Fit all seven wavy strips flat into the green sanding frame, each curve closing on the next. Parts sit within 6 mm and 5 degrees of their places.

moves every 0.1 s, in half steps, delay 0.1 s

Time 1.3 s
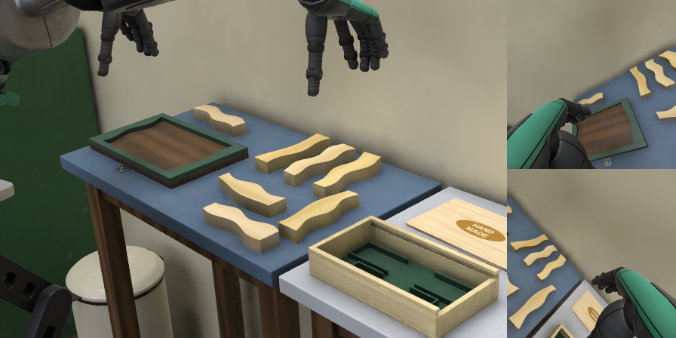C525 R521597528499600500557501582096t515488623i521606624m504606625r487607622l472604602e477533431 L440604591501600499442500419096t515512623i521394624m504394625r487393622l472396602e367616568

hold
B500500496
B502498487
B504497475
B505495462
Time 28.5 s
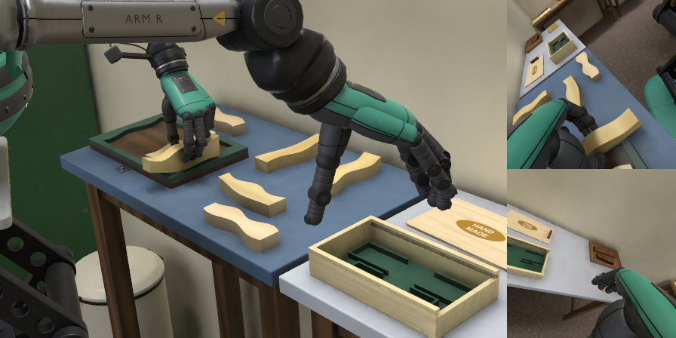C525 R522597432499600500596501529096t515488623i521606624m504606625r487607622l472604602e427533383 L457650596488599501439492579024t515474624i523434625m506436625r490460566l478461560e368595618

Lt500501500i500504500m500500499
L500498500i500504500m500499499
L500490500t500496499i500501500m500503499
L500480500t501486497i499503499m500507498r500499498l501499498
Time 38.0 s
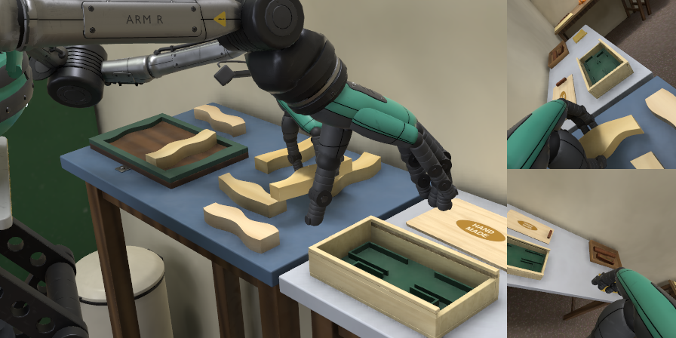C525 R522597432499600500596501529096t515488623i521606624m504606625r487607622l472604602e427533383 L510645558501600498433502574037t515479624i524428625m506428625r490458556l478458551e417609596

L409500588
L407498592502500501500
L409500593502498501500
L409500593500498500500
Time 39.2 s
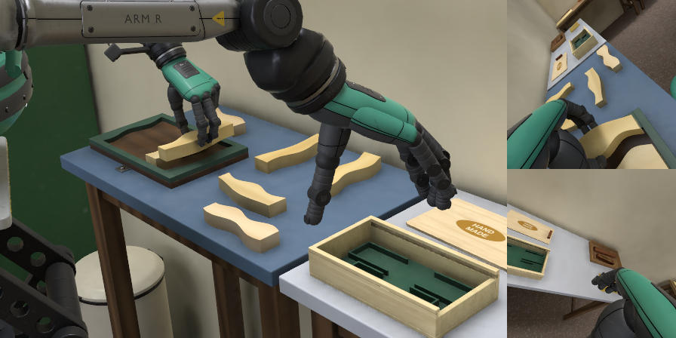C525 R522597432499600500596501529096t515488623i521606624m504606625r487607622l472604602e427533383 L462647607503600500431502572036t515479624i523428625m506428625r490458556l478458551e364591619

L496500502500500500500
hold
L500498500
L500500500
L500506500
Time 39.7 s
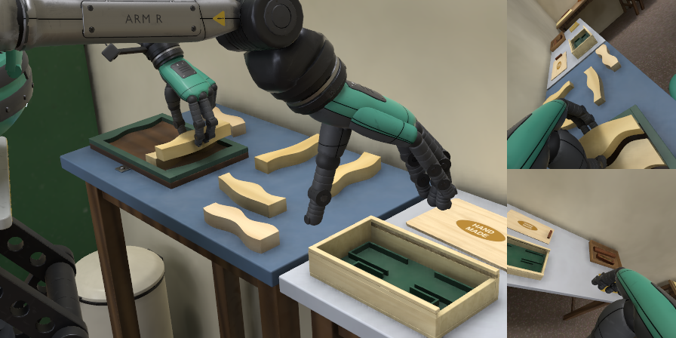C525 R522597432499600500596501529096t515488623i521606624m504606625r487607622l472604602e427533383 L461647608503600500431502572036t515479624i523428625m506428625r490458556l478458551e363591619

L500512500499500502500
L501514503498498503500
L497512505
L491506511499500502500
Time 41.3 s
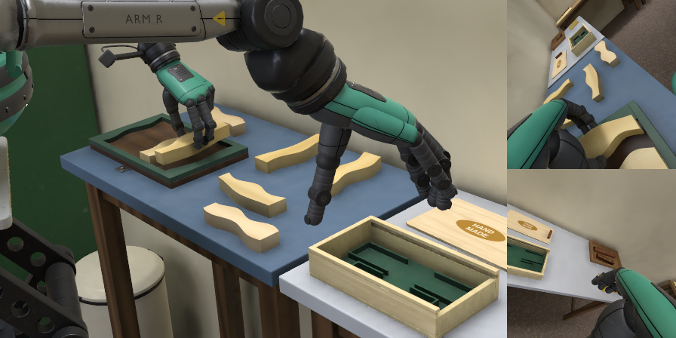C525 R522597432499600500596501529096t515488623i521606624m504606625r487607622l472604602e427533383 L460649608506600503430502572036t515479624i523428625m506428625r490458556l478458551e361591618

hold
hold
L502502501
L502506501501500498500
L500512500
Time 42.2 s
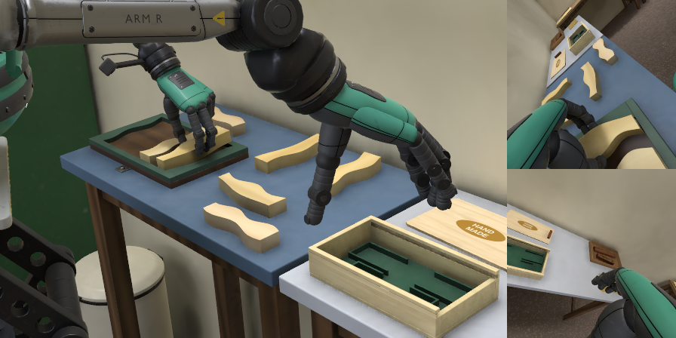C525 R522597432499600500596501529096t515488623i521606624m504606625r487607622l472604602e427533383 L460652608507600503430503572036t515479624i523428625m506428625r490458556l478458551e361593617

L502506504491500504500
L503506502489500503500
L504504500491500504500
L504502498495500501500
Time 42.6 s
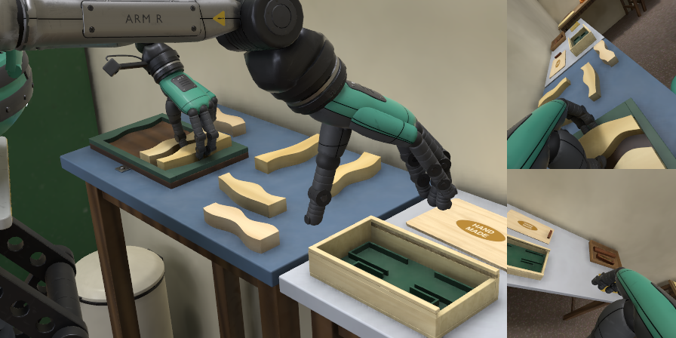C525 R522597432499600500596501529096t515488623i521606624m504606625r487607622l472604602e427533383 L461654608504600496430506571036t515479624i523428625m506428625r490458556l478458551e363594616

L503500499
hold
L500500500
Lt500485497i499508498m501507498r500499500
Lt500495499i500503499m500502499
L500496500t500501500i500499500m500499500r500501500
L499490502498500499500t500501500m499499500r500501500
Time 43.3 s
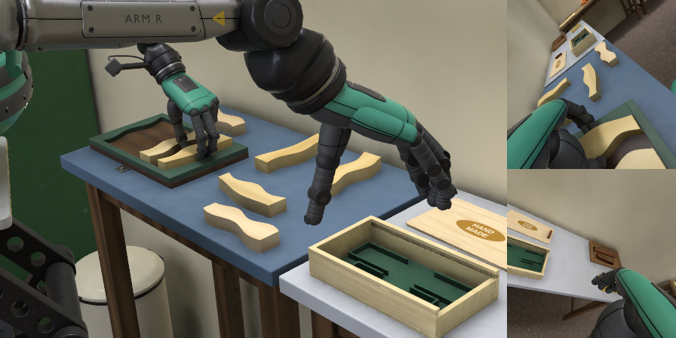C525 R522597432499600500596501529096t515488623i521606624m504606625r487607622l472604602e427533383 L461654608504600495430506571037t515480624i523428625m506428625r490457556l478458551e364595616

L499484502495500497500t500501500i500498500m500498500
L496478502491500492500t500502500i500497500m500498500
L492476507489500491500t500504500i500495500m500495500r500500501l500501501
L481480521487500490500r500502503
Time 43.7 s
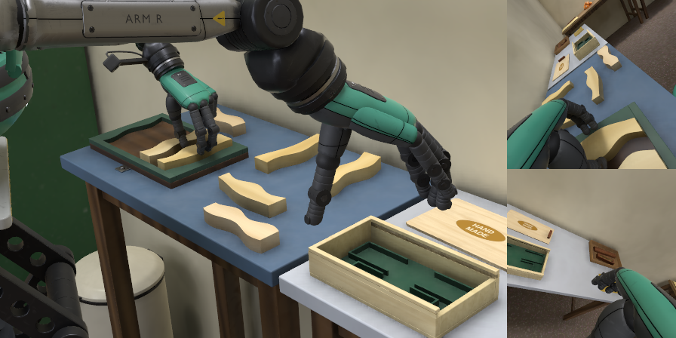C525 R522597432499600500596501529096t515488623i521606624m504606625r487607622l472604602e427533383 L461651608506599491430511571041t515482624i524426625m506425625r490458556l478458551e363595616

L467488536486500488500m500497500r500501506l500501504
L459496546488500489500r500501504l501502506
L461502544492500493500r500500503e483498493
L473510531495500497500r500500502l500500503
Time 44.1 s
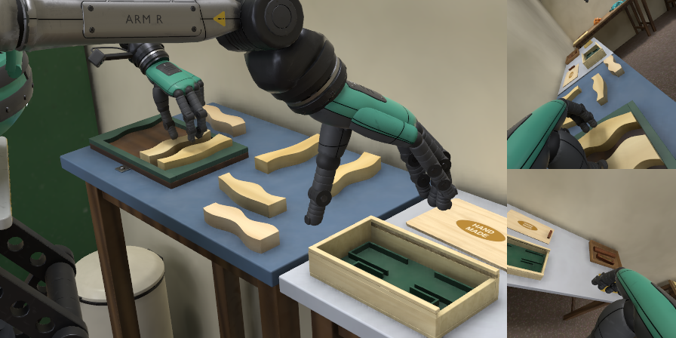C525 R522597432499600500596501529096t515488623i521606624m504606625r487607622l472604602e427533383 L454648616516597482432524569049t515485624i524422625m506421625r490460561l478460556e357596612

L485518517r500500502l500500502
L497520505r500500502
L505514496r500500502l501501502
L514508485r500500502
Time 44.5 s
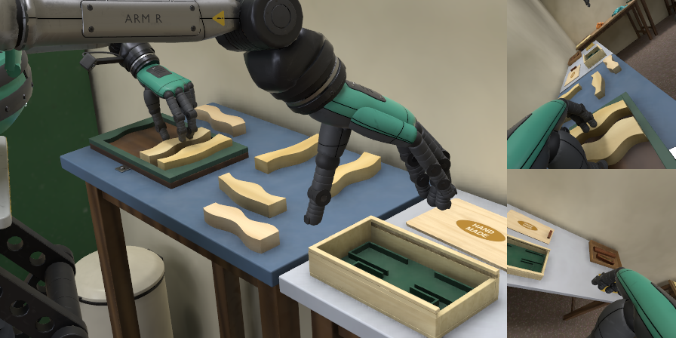C525 R522597432499600500596501529096t515488623i521606624m504606625r487607622l472604602e427533383 L452651619517597480432526569049t515486624i524422625m506421625r490460563l478460558e357597612

L521502475r500500502
L521498475t500499500
L518498478
L510500487
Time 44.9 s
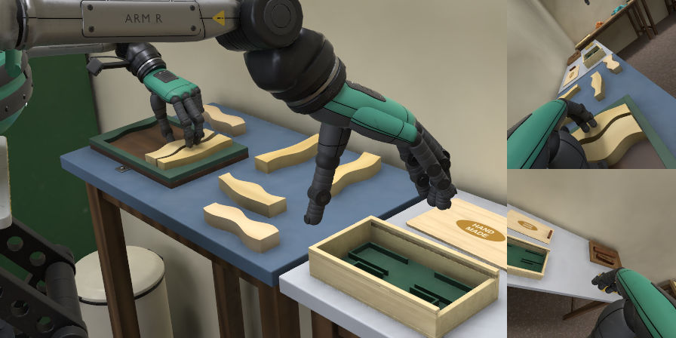C525 R522597432499600500596501529096t515488623i521606624m504606625r487607622l472604602e427533383 L456652614516597480432526569050t515486624i524422625m506421625r490460566l479461560e359598612

Lt501499500
Lt501498500
hold
L500498500i500499500
L499494502
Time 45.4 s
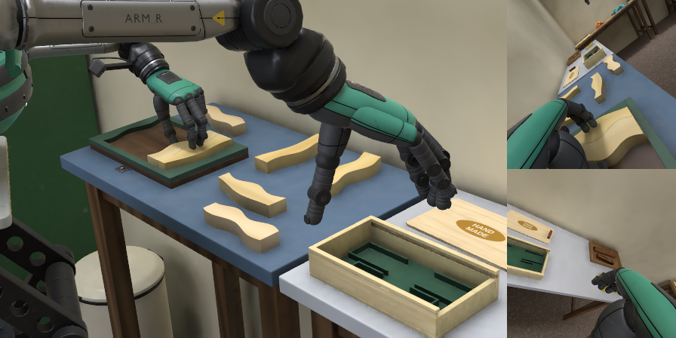C525 R522597432499600500596501529096t515488623i521606624m504606625r487607622l472604602e427533383 L457652613516597480432526569050t515486624i524422625m506421625r490460566l479461560e359598612

L499488502
L499482502
L499478497t501499500
L504476489500494500500
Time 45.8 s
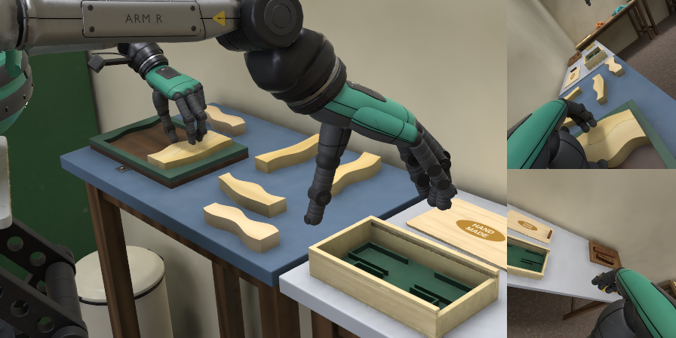C525 R522597432499600500596501529096t515488623i521606624m504606625r487607622l472604602e427533383 L456648613516597480432526569049t515485624i524421625m506421625r490460566l479461560e358597612

L511480474501484503500t500501500
L518488448504470505500
L525496429506458506500
L531498414504454505500
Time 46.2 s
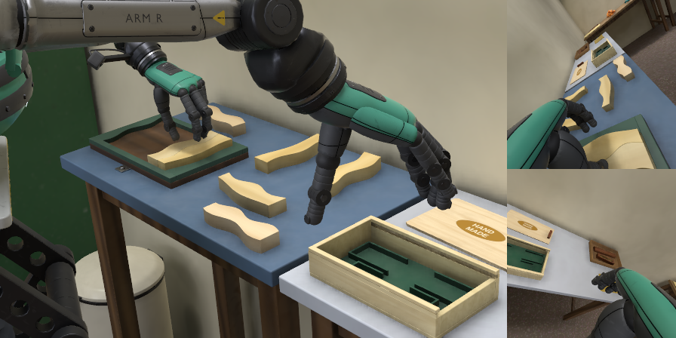C525 R522597432499600500596501529096t515488623i521606624m504606625r487607622l472604602e427533383 L460646604516598486419521554049t515485624i524421625m506421625r490460566l479461560e353596610

L535498404504452505500
L537500401504452505500
L538500399504452505500e525574450
L540498399503450506500e542606416
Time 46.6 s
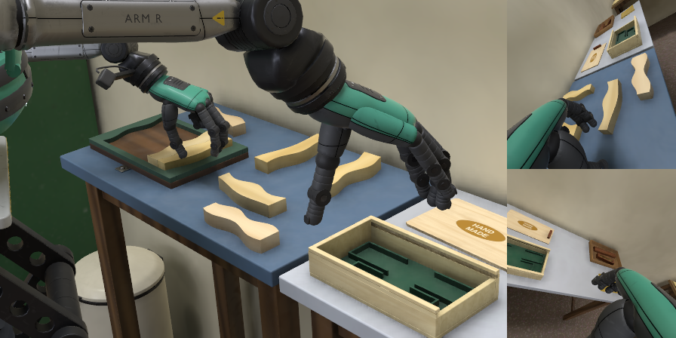C525 R522597432499600500596501529096t515488623i521606624m504606625r487607622l472604602e427533383 L466646586515599494405516528049t515485624i524421625m506421625r490460566l479461560e353598609

L544498392502446508500e564616387
L548498382502442508500
L550504379501440510500
L548510382500440512500
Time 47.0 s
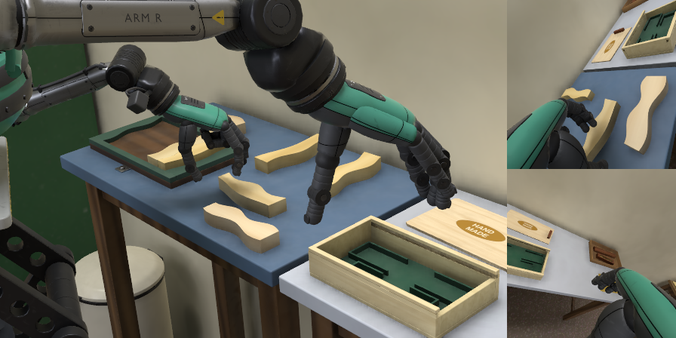C525 R522597432499600500596501529096t515488623i521606624m504606625r487607622l472604602e427533383 L475646564510600500401510488049t515485624i524421625m506421625r490460566l479461560e365621587

L541516397501446510500e589532402
L532520417500454507500e578512448
L522518446500468504500e557504473
L512512468499480502500e535500483
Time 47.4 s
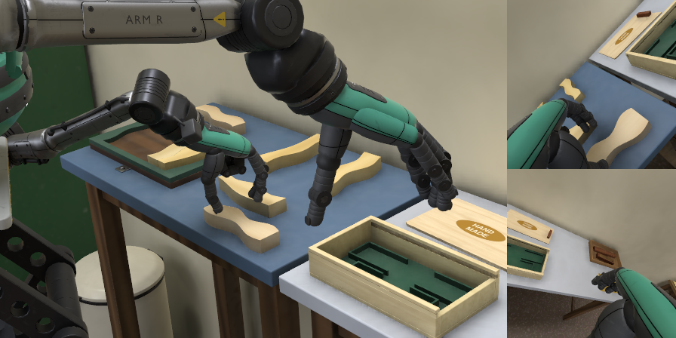C525 R522597432499600500596501529096t515488623i521606624m504606625r487607622l472604602e427533383 L484650543503600502413503450049t515485624i524421625m506421625r490460566l479461560e387629564

L505506484
hold
L500502500499500502500
hold
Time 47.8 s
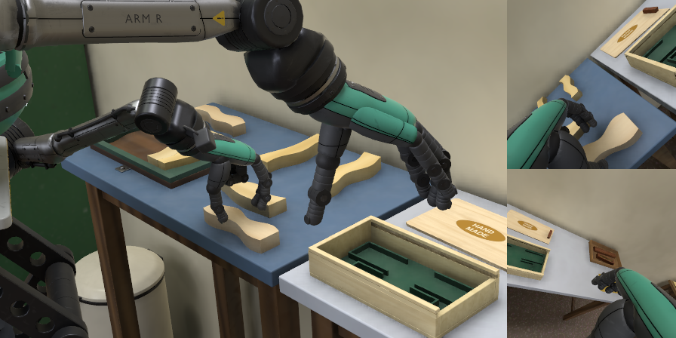C525 R522597432499600500596501529096t515488623i521606624m504606625r487607622l472604602e427533383 L484651541502600501415503447049t515485624i524421625m506421625r490460566l479461560e388629563

hold
L499504502t500497500i500503500m500502500e500500512
L498512503t500495500i500505500m500505500e501498519
L500520504i500505500e500498523
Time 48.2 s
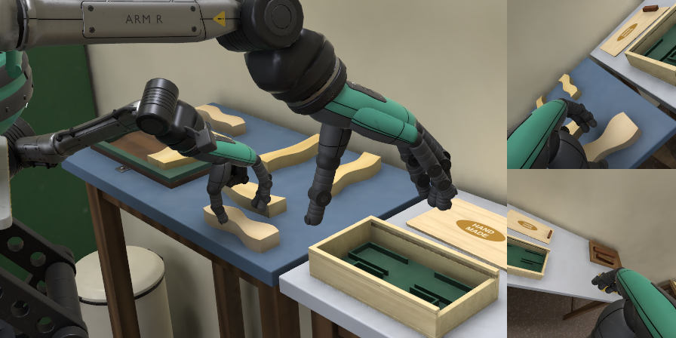C525 R522597432499600500596501529096t515488623i521606624m504606625r487607622l472604602e427533383 L484652541502600501415502447047t515484624i524422625m506422625r490460566l479461560e389629563

L501524503498500499500t500496500i500505500m500504500e499498522
L499520502t500496500i500505500m500504500e500498521
L499512502t500496500i500505500m500504500e503498518
L500506500t499496500i500505500m500504500e503498511
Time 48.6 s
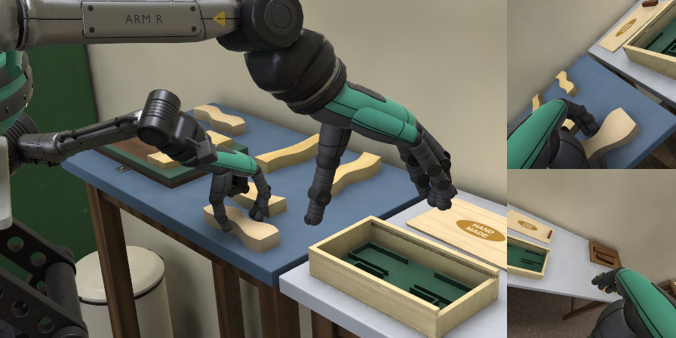C525 R522597432499600500596501529096t515488623i521606624m504606625r487607622l472604602e427533383 L484656541502600501415502447036t516479624i524429625m506428625r490460566l479461560e389629568

L500502500t499496500i500505500m500504500
Lt500496500i500505500m500504500
Lt500496500i500505500m500504500
Lt500495500i500505500m500504500
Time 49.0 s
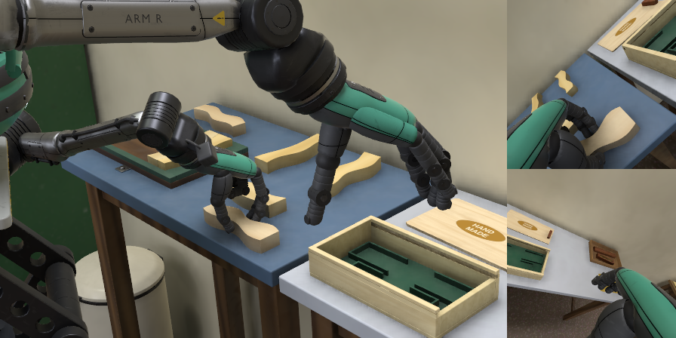C525 R522597432499600500596501529096t515488623i521606624m504606625r487607622l472604602e427533383 L484657541502600500415502447025t515474624i524435626m506433625r490460566l479461560e389628569

Lt500495500i500506500m500504500
Lt500500499i500501500m500504500
Lt500498499i500502499m501500500
L500498500t501490498i499505498m500502499r500500499l500500499
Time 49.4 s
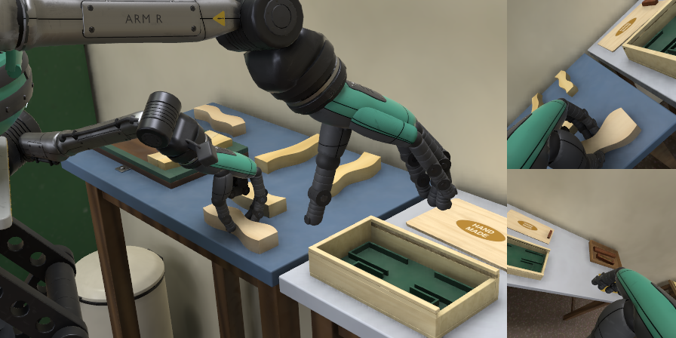C525 R522597432499600500596501529096t515488623i521606624m504606625r487607622l472604602e427533383 L484656541502600500415502447022t515474625i524437626m506436625r490460566l479461560e389628569

L500484500t502482495i499509497m500505497r500500497l500500497e512498511
L500464500t502478493i498511496m499509496l501500497e518496513
L498446503t502480494r500500497e517496507
L496438507500504500500r500500497l501499497
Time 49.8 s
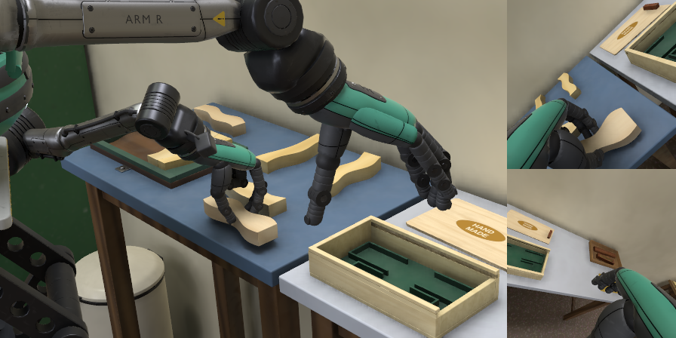C525 R522597432499600500596501529096t515488623i521606624m504606625r487607622l472604602e427533383 L484652541502600501415502447019t515471624i524437625m506436625r490460563l479461557e391628571

L490448522502514501500
L481466540502524501500i499511497r500500497
L473484563502536501500r500499497l500500498
L463496580501546503500
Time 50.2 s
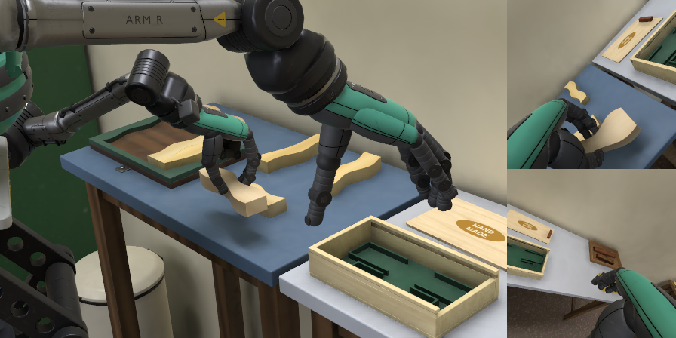C525 R522597432499600500596501529096t515488623i521606624m504606625r487607622l472604602e427533383 L481642547502600501409503458019t515471624i524438625m506437625r490460560l479460554e391627576

L454500598501552503500r500499497l500500498
L448498609502556501500
L444498616503558499500
L444498616503558499500r500499499l500499499
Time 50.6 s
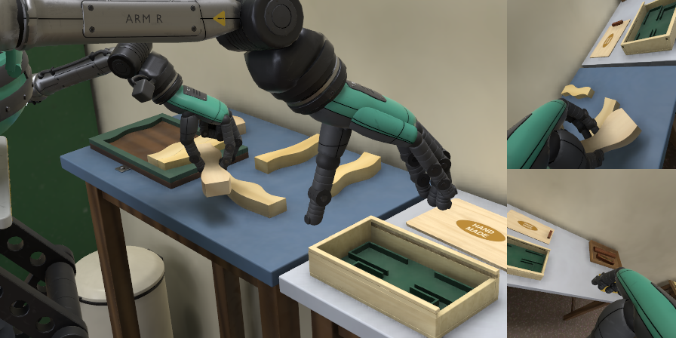C525 R522597432499600500596501529096t515488623i521606624m504606625r487607622l472604602e427533383 L470643572502600503400502502019t515471624i524438626m506437625r490459557l479460552e368609605

L444496616502558501500e425344597
L447496615502558501500e441358565
L450498614503556499500r499498499l500499499e454406527
L451498613503556499500e465460501
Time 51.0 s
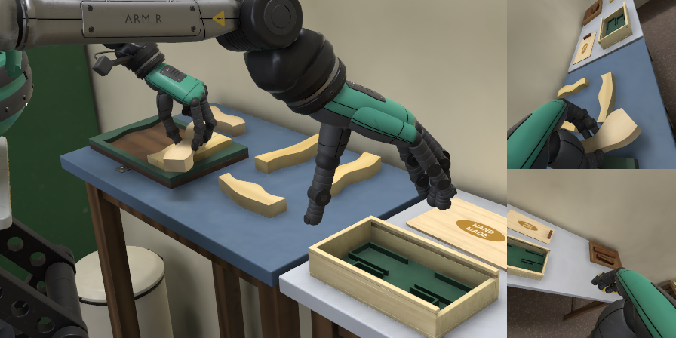C525 R522597432499600500596501529096t515488623i521606624m504606625r487607622l472604602e427533383 L460642593503600503408502539019t515471624i524438626m506437625r490458556l478459551e357586619

L449500612503556499500
L450502605502554501500
L456510588502548501500
L466516570502540501500
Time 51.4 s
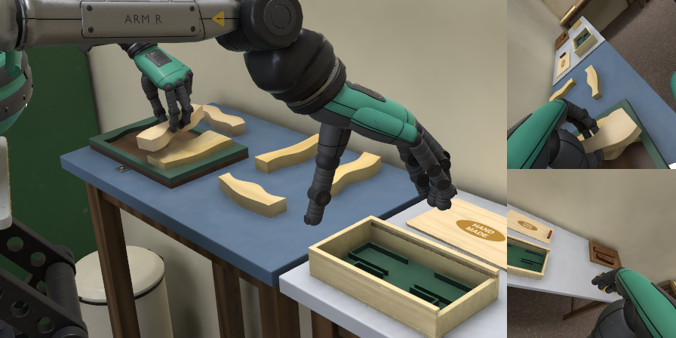C525 R522597432499600500596500529096t515488623i521606624m504606625r487607622l472604602e427533383 L450642615507600503431502572019t515471624i524438626m506437625r490457556l478458551e352581618

L474522549501528503500
L482522531501518503500
L490516513
L497506505
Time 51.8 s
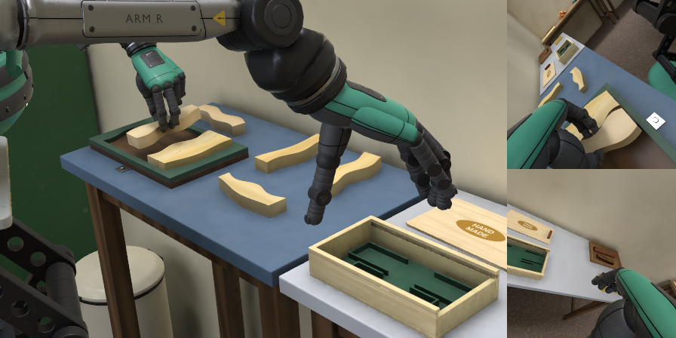C525 R522597432499600500596501529096t515488623i521606624m504606625r487607622l472604602e427533383 L445646624507600502446502584019t515471624i524438626m506437625r490457556l478458551e355581620

hold
L498500499500500500500
hold
L500500500
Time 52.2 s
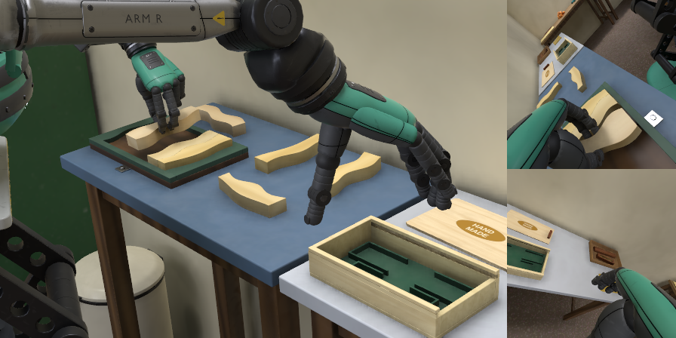C525 R522597432499600500596501529096t515488623i521606624m504606625r487607622l472604602e427533383 L445647624507600502446502584019t515471624i524438626m506437625r490457556l478458551e355581620

L502508501499498502500
L502518501498496503500e506494506
L500520500499496502500e502494504
L498520499
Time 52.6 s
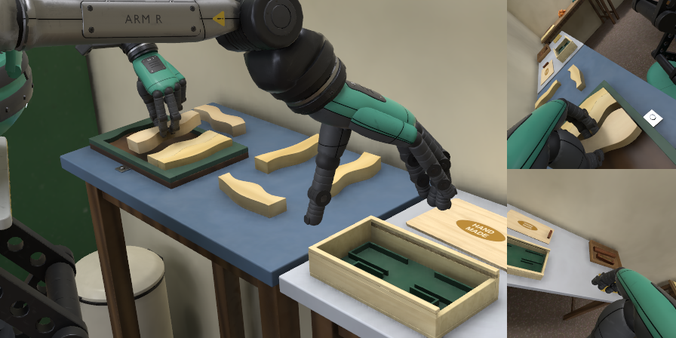C525 R522597432499600500596501529096t515488623i521606624m504606625r487607622l472604602e427533383 L445650624505600502444502583019t515471624i524438626m506437625r490457556l478458551e356580621

L498516499
L498512496499500502500
L499510497495500504500
L502510501493500508500t504480494
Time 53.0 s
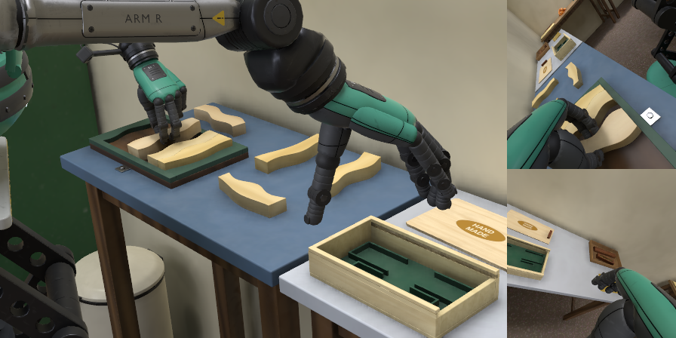C525 R522597432499600500596501529096t515488623i521606624m504606625r487607622l472604602e427533383 L445652624505600501444502583019t514471624i524438626m506437625r490457556l478458551e357581621

L501510503493500508500
L501506503494500506500
L502502501
hold
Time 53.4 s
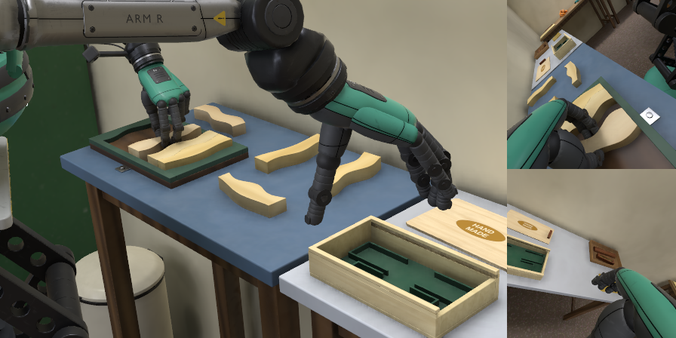C525 R522597432499600500596501529096t515488623i521606624m504606625r487607622l472604602e427533383 L446654624500600497444503583019t515471624i524438626m506437625r490457556l478458551e361580623

hold
Lt502484495i498509497m500506497
L501500498498500499500t501494499i499503499m500502499
L498498499489500491500t500501500i500499500m500499500
L496494502480500483500t500501500m500499500
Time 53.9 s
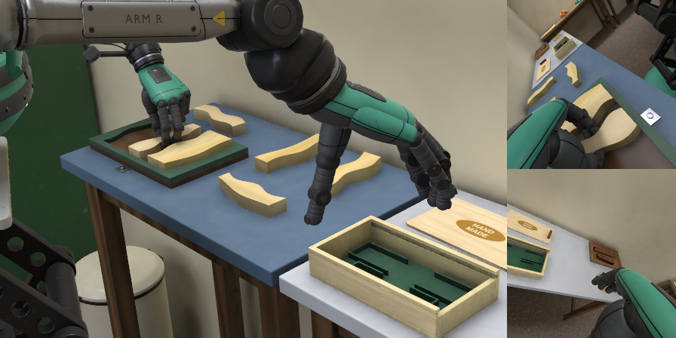C525 R522597432499600500596501529096t515488623i521606624m504606625r487607622l472604602e427533383 L446654624503600493444507582021t515472625i524437626m506436625r490457556l478458551e360582622

L495494504470500476500t500502500i500498500m500498500
L498492503468500472500t500502500i500498500m500498500
L507494492475500479500t500503500i500496500m500496500
L518498481485500486500m500498500e508520491
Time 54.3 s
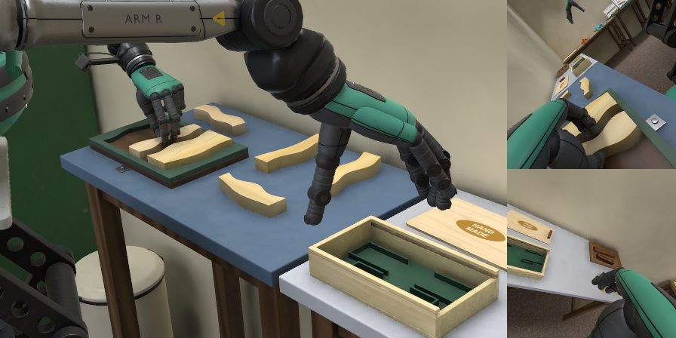C525 R522597432499600500596501529096t515488623i521606624m504606625r487607622l472604602e427533383 L446652623520594473447533578027t515475625i524434626m506433625r490457556l478458551e360591617

L521500475t501502500i500498500
L519500479
L511500485
Lt500500499
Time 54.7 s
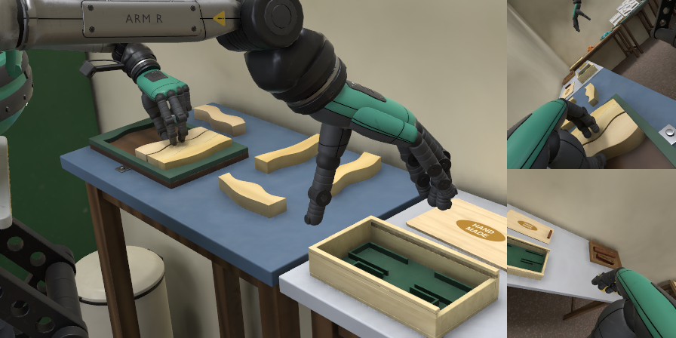C525 R522597432499600500596501529096t515488623i521606624m504606625r487607622l472604602e427533383 L450652619522593471448537577030t515478625i524432626m506432625r490457556l478458551e361592617

hold
Lt500499499
L500498500t500502500i500495500m500497500r500501502l500501501
L499494502t500508501i500490500m500491501r501504504l501502505
L498488503t500510501i500488500m500488501r500501505l500501504
